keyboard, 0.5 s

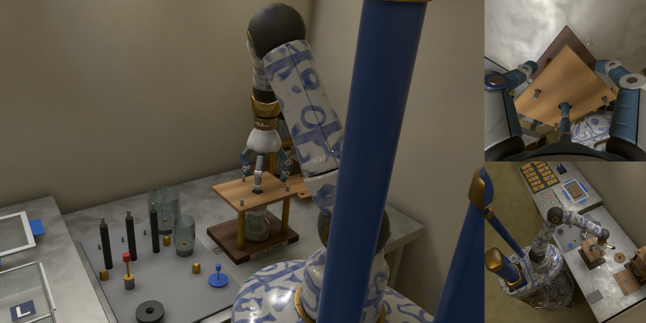R 69 523 975, 0 100 -5, 73 -3 -68, 98, tips 0 -55 146, 51 29 146, -49 28 147. Base. Camera 676, 1 43 90, 100 -3 0

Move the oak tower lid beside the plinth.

> r14 w4 q1 z2 index -3 -1 0 middle 2 -1 0
